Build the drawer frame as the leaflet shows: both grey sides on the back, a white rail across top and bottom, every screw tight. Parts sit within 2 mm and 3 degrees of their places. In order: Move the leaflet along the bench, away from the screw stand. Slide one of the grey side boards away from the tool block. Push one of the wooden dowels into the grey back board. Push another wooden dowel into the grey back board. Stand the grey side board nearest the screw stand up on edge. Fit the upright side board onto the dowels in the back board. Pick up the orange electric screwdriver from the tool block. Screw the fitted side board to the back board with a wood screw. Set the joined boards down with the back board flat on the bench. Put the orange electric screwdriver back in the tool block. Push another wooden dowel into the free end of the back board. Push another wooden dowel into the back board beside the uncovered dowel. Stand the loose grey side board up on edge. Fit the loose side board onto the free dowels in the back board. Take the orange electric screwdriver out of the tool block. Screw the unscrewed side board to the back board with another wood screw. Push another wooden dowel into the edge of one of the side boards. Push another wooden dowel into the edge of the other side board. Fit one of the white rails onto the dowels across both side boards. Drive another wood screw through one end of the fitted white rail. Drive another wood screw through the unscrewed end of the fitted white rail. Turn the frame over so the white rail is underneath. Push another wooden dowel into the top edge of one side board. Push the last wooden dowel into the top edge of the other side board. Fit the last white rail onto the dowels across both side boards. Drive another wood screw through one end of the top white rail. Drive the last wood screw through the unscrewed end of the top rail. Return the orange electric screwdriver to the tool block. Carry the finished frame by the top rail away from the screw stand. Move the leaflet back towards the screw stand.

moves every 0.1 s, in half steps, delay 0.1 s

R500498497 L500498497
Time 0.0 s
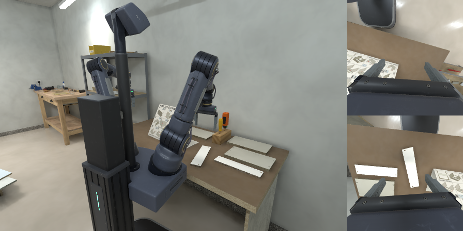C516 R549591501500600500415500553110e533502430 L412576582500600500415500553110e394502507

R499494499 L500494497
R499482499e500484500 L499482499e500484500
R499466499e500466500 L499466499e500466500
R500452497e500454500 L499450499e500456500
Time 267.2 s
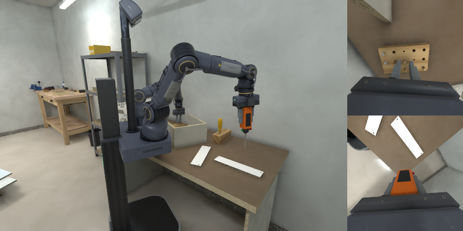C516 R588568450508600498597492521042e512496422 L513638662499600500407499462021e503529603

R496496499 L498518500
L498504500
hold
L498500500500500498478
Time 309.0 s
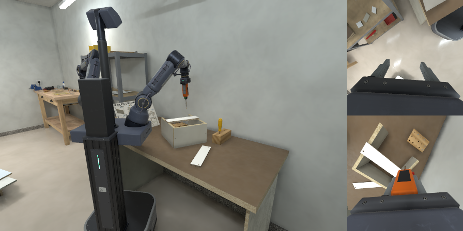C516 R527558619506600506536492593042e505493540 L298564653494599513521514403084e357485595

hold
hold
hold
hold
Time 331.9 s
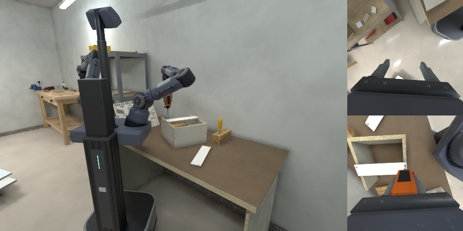C516 R490569581501600499409500459042e520518510 L298565654494599513521514403084e357485596

hold
R499518498
R499522498
R499524498
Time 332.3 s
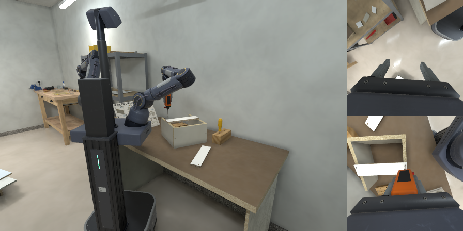C516 R490569581501600499409500459042e520519510 L298565654494599513521514403084e357485596

R499526498
hold
R501526497
R501526497
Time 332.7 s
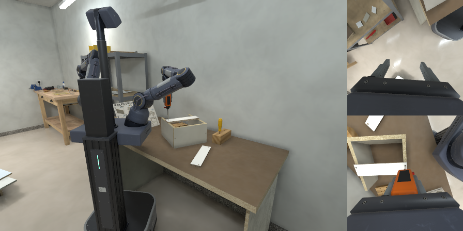C516 R490570581501600499409501459042e520518510 L298565654494599513521514403084e357485596

hold
R499526498
R499528498
hold
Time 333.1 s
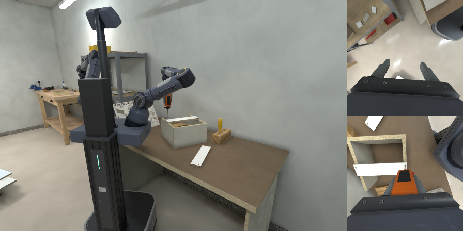C516 R490570581501600499409501459042e520519510 L298565654494599513521514403084e357485596

hold
hold
R501526497
R501528497
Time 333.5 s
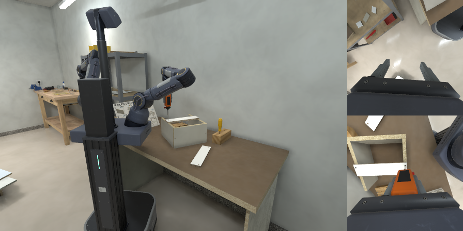C516 R490570581501600499409501459042e520519510 L298565654494599513521514403084e357485596

hold
hold
hold
R499528498
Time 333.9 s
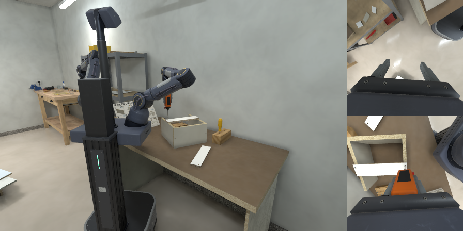C516 R490571581501600499409501458042e520519510 L298565654494599513521514403084e357485596

hold
hold
R501528497
hold
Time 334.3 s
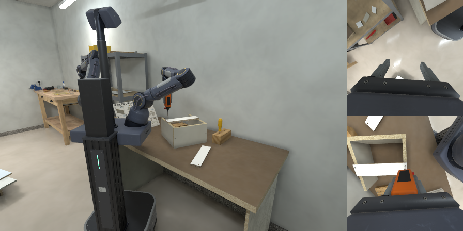C516 R490571581502600499409501458042e520519510 L298565654494599513521514403084e357485596

hold
R501528497
hold
hold
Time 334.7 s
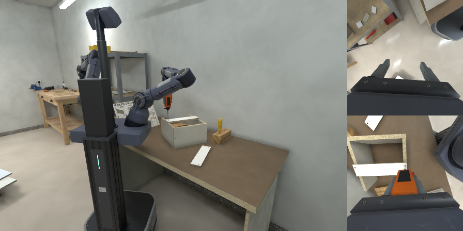C516 R490572581501600499409501458042e520519510 L298565654494599513521514403084e357485596

R501528497
hold
R501528497
hold
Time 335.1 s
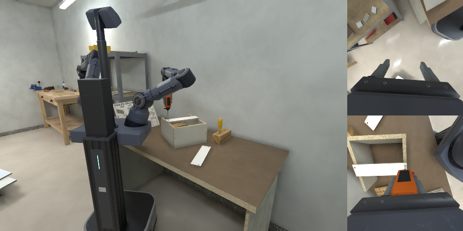C516 R490572581501600499409501458042e520519510 L298564654494599513521514403084e357485596

R501528497
hold
R501528497
hold
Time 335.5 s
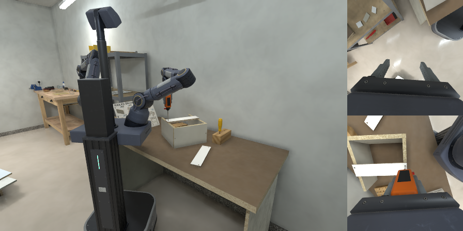C516 R490572581501600499409501458042e520519510 L298565654494599513521514403084e357485596

R501528497
hold
R499528498
hold
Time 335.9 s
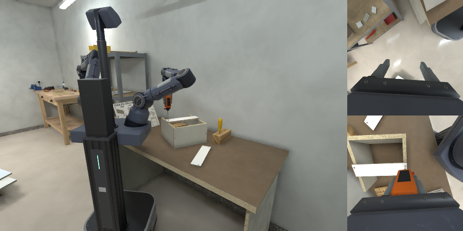C516 R490573581501600499409501458042e520519510 L298564654494599513521514403084e357485596

R501528497
R501528497
hold
hold
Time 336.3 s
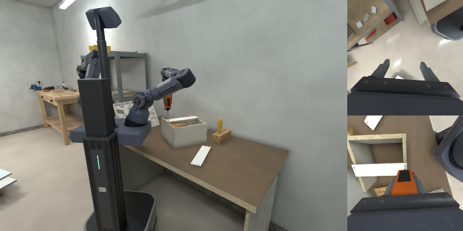C516 R490573581501600499409501458042e520519510 L298564654494599513521514403084e357485596

R501528497
hold
R501528497
hold
